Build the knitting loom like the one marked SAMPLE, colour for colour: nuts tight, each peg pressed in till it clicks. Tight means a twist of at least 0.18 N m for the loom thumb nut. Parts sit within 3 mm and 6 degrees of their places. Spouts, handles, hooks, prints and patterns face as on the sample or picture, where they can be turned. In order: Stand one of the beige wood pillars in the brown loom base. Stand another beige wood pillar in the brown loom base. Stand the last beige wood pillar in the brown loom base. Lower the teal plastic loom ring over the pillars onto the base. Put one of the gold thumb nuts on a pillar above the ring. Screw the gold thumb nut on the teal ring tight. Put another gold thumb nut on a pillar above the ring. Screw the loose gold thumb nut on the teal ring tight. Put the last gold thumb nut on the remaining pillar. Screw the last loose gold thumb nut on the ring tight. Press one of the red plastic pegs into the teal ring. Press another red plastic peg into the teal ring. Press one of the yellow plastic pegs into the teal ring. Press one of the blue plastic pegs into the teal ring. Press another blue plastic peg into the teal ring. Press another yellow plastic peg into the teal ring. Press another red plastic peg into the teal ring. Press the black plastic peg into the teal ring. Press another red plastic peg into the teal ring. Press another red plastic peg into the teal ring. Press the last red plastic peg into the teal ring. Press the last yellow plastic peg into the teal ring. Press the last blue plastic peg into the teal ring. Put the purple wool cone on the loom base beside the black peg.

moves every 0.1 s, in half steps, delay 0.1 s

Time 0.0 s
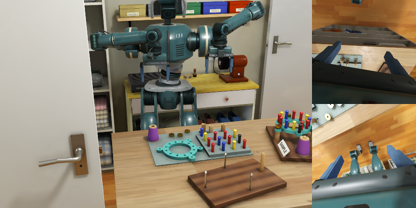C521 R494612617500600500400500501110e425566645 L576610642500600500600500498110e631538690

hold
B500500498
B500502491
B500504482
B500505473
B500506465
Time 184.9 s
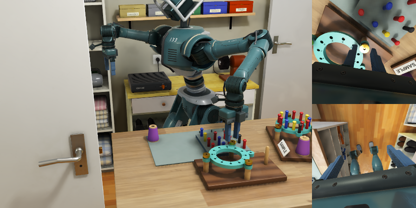C521 R433612663500600500460500592110e431566738 L567643522502600500583498555033e606559580

L462510528500464500494
L462518532500464500500
L460520532500462500500
L462520530500462500500
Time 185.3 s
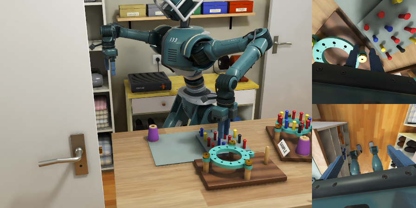C521 R433612663500600500460500592110e431566738 L560644528502600500567499574027e605558580

L464524528500464500500
L474528520500472500500
L484530512500484500500
L494520506
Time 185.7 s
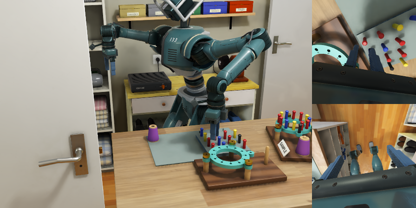C521 R433612663500600500460500592110e431566738 L553648534502600500547499588027e603558578

L500508502500498500500
hold
hold
L500514498
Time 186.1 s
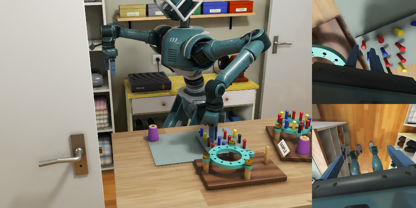C521 R433612663500600500460500592110e431566738 L552651535502600500544499590027e602559577

L500528498
L500536498
L500532500
L500520500
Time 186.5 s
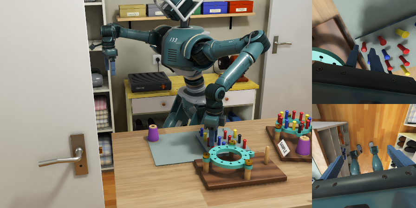C521 R433612663500600500460500592110e431566738 L552656534502600500544499590027e601560575

hold
hold
L500500500500500500472
hold
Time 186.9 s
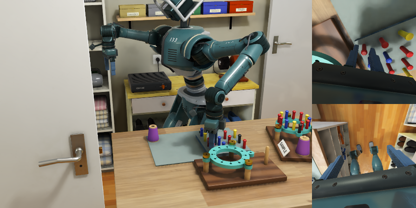C521 R433612663500600500460500592110e431566738 L552658535502600500544499590027e600561574

hold
hold
hold
hold
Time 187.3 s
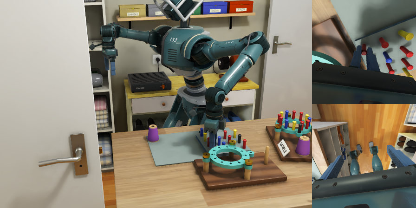C521 R433612663500600500460500592110e431566738 L552658534502600500544499590013e600561574

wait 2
L500484500
L500464500
L500440498500498500500e518490520
L502426492500494500500
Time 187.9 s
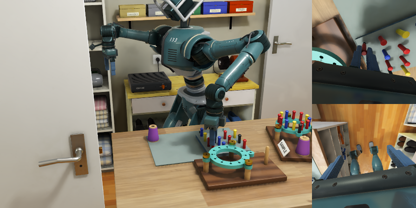C521 R433612663500600500460500592110e431566738 L552653534502600500544499590013e601560575

L504424480500482502500
L506430464502472500500
L508446446502464500500
L508464434500464500500
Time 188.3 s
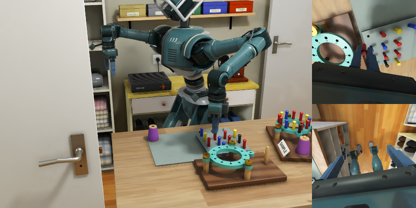C521 R433612663500600500460500592110e431566738 L553638529502600500530499595013e603557579

L510480424500464500500
L512492422500464500500
L512498420498464500500
L512500418498464498500
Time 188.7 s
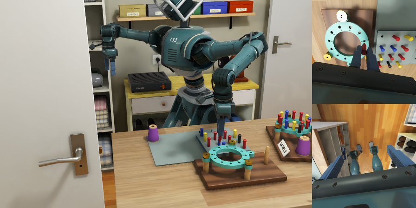C521 R433612663500600500460500592110e431566738 L555634513501600501504499600013e598561573

L512500418498464498500
L512502420498466500500
L512502420498466500500
L512506424498466500500
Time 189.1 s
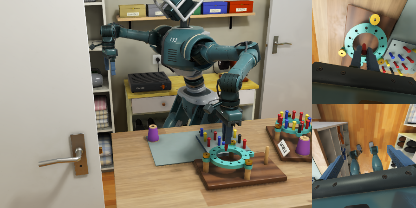C521 R433612663500600500460500592110e431566738 L558635496502600500478500598013e590569565

L510518448500476498500
L506526474500488498500
L502516490
hold
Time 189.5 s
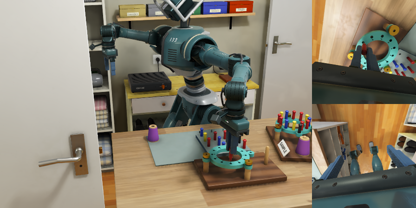C521 R433612663500600500460500592110e431566738 L559638487502600501464500593013e579580559

L500500498
hold
hold
L500504500
L500510500
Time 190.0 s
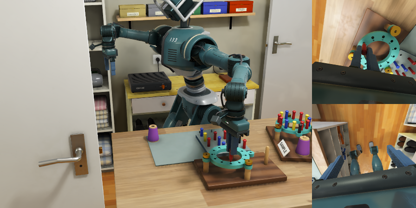C521 R433612663500600500460500592110e431566738 L559639487502600501464500593013e579581559

L500516500
L500518500
L500518500
L500520500
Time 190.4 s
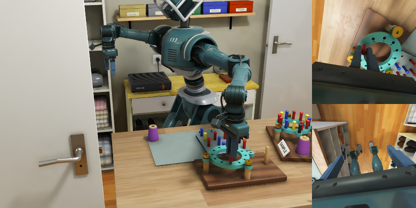C521 R433612663500600500460500592110e431566738 L559641487502600501464500593014e579581559

L500522500
L500524500500500500500
L500524500
hold
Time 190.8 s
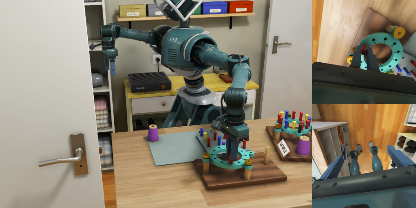C521 R433612663500600500460500592110e431566738 L559643487502600500464501593013e579581559

hold
L498508500
L498502500502500498510
L500500500502500500507
L500500500
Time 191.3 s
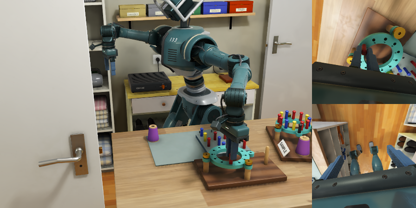C521 R433612663500600500460500592110e431566738 L559644487502600500463501593013e579581559

hold
hold
hold
L500496500
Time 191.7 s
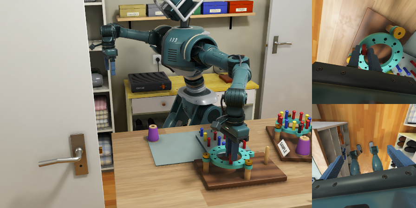C521 R433612663500600500460500592110e431566738 L559644487502600500464500593020e579581559

L500482500
L500464504500500500506
L496442520500498500500
L494434540500496500500e546452522
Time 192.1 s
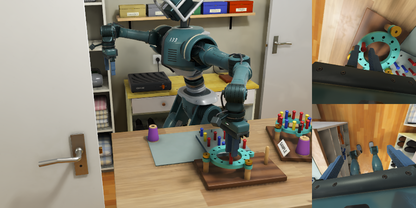C521 R433612663500600500460500592110e431566738 L559639488502600500463500593027e579580559

L490460568500492500500e564436538
L486500594500490500500
L484526606502490500500
L484534608502490500500
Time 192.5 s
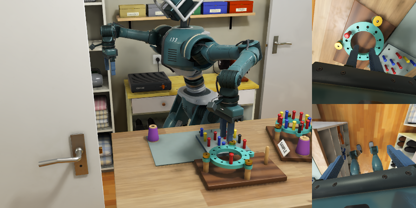C521 R433612663500600500460500592110e431566737 L557633503503600499458502591026e591568566

L482538608502490502500
L482538606502488502500
L482534604502488502500e526474534
L484534602500490500500e522478530
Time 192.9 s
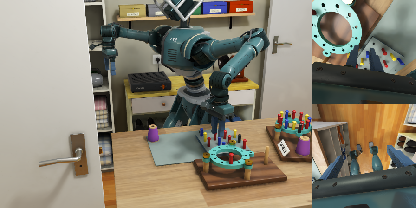C521 R433612663500600500460500592110e431566737 L553640525502600500451501587026e600558576

L484534596500492500500
L486536588502492500500
L490536558502494500500
L494532528
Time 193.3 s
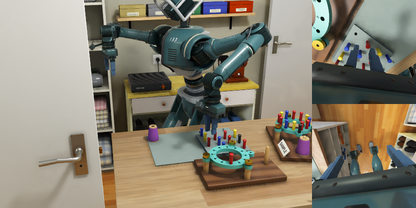C521 R433612663500600500460500592110e431566738 L551646543502600500447501585026e603553581

L498522510
hold
hold
hold
L500516500
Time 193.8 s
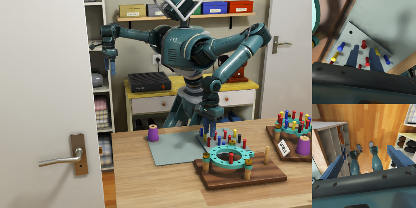C521 R433612663500600500460500592110e431566738 L550651547501600500446501584026e603553580

L500530498
L500538500
L500532498
L500520500
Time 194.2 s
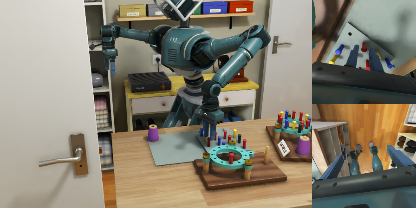C521 R433612663500600500460500592110e431566738 L550656546501600500446500584026e601555578

hold
hold
L500500500500500500473
hold
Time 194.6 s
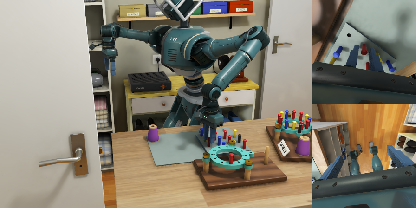C521 R433612663500600500460500592110e431566738 L550658547501600500446500584026e600556577

hold
hold
hold
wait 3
L498480500
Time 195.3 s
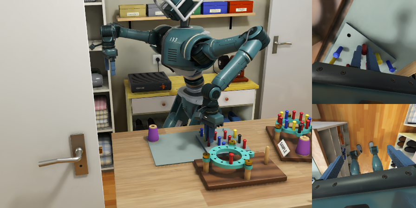C521 R433612663500600500460500592110e431566738 L550658547501600500446500584013e600556577

L500458500
L502428494500498500500e524482532
L506412484500494500500
L514412456500492500500
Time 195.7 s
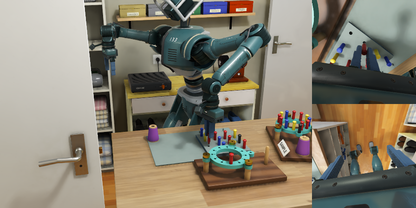C521 R433612663500600500460500592110e431566738 L550650546501600500445501584013e603553580

L522428428500488500500
L526454404500486500500
L530482394500486500500
L532496388500488500500
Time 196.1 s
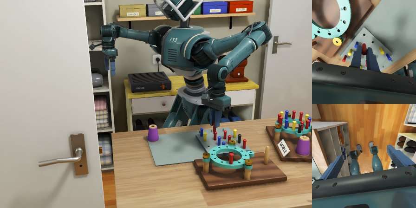C521 R433612663500600500460500592110e431566738 L553636535501600500440501580013e604552582

L534500386500488500500
L534502386498486498500
L534502388498486498500
L532502394498488498500
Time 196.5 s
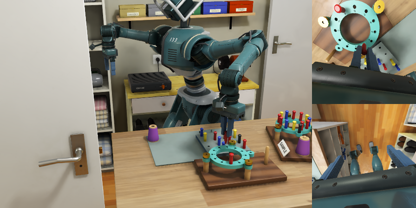C521 R433612663500600500460500592110e431566738 L561634509501600501431500573013e597560572

L528504402498488500500
L520518432
L512528464498496498500
L506522484
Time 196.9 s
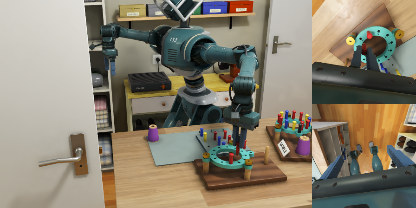C521 R433612663500600500460500592110e431566738 L566636490501600501426500567013e585573562

hold
hold
hold
L502502500
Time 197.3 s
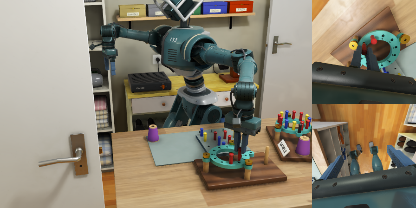C521 R433612663500600500460500592110e431566738 L567639488502600500425501566013e583576561

L502506500
L500512500
L500516500
L500520500
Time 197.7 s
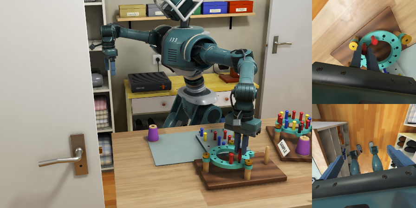C521 R433612663500600500460500592110e431566738 L567640488502600500425501566013e583576561

L500520500
L500522500
L500526500
hold
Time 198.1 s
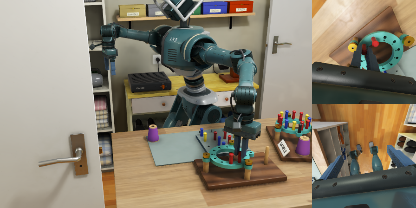C521 R433612663500600500460500592110e431566738 L567643489502600500425501566013e583576561

hold
hold
L500508500
L500502500502500498510
L500500500502500500507
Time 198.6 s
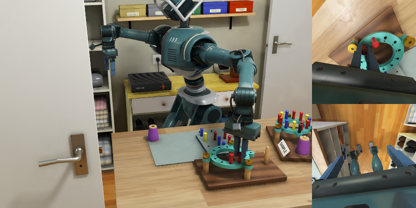C521 R433612663500600500460500592110e431566738 L567644489502600500425501566013e583576561

hold
hold
hold
hold
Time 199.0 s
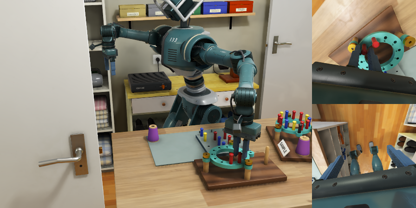C521 R433612663500600500460500592110e431566738 L567644489502600501425501566020e583577561

L500496500
L500482500
L500464504500500500507
L504450526498502500500e536460520
L508450554500506498500
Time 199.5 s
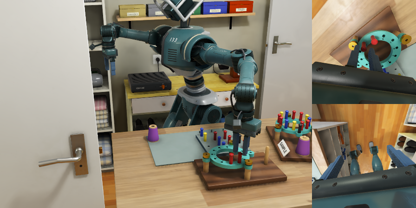C521 R433612663500600500460500592110e431566738 L567640489502600501425501566024e583575561

L514476584500508500500
L516508602500508500500
L518526612502508500500
L516528612502508502500
